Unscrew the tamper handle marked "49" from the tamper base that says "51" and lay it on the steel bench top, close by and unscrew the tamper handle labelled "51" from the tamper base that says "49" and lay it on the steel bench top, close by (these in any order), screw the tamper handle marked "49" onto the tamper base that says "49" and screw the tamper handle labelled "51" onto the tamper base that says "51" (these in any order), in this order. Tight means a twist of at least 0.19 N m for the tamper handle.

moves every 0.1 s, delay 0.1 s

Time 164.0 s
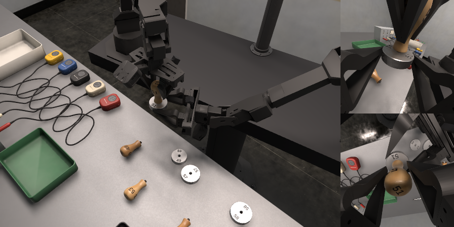C550 R491636381502600496586497449037 L488646383403503522522501597051

R501494498497420503500
R501494498497420503500
R501495498497421503500
R500495498497421503500
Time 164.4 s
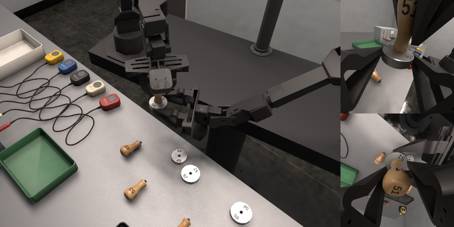C550 R491636381502600497593500536037 L488646383403503522522501597051

R500494498497421503500
R500494498497421503500
R500494498496421503500
R500494498496421503500
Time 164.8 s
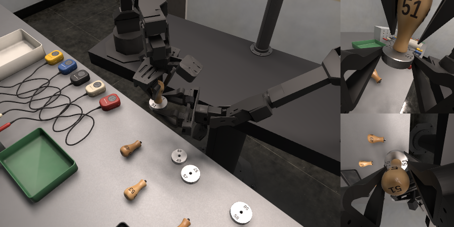C550 R491636381502600497531503595037 L488646383403503522522501597051

R501494498496421503500
R501494499496421503500
R501493499496421504500
R501493499496420504500
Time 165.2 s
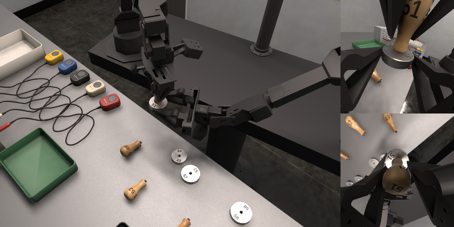C550 R491636381502600496456504590037 L488646382403503522522501597051

R501493499496420504500
R501493499497424503500
R500493499497445502500
hold
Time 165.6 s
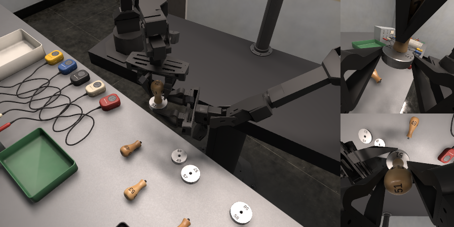C550 R491636380502600496401502512037 L488646382403503522522501597051

hold
hold
R500493499498499499463
hold
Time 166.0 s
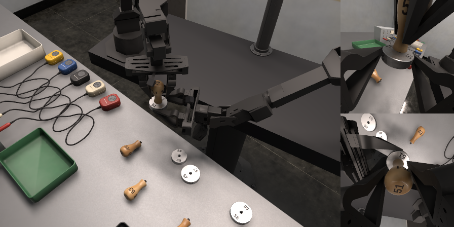C550 R491636380502600496400501496037 L488646382403503522522501597051

hold
hold
R500492500498513499500
R500490501498537497500
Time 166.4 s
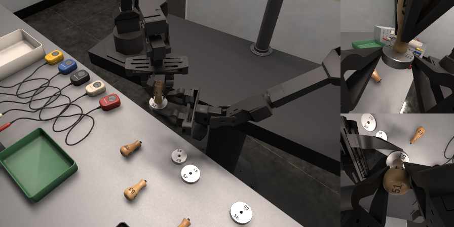C550 R491636380502600496400502498026 L488646383403503522522501597051

R500489502498560496500
R500488502499574495500
R500488502499578495500
R500487502499579495500
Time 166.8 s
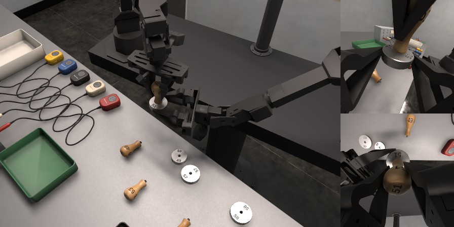C550 R491637380502600496424504565026 L488646383403504522522501597051

R500487502499580495500
R500488502499580495500
R500488502499580495500
R500488502499579495500
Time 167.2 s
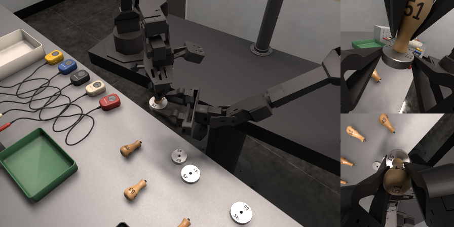C550 R491637380501600495503504600026 L488646383403504522522501597051

R500488502499579495500
R501488502499580495500
R501488502499580495500
R501488502499580494500
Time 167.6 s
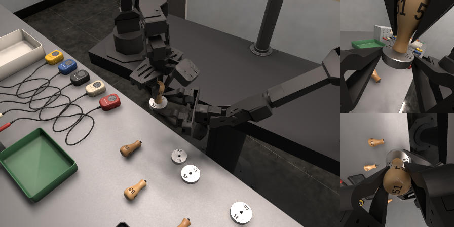C550 R491637380501600495573502569026 L488646383403504522522500597051

R501488502499579494500
R502488502499579494500
R502488501499579494500
R502488501499579494500
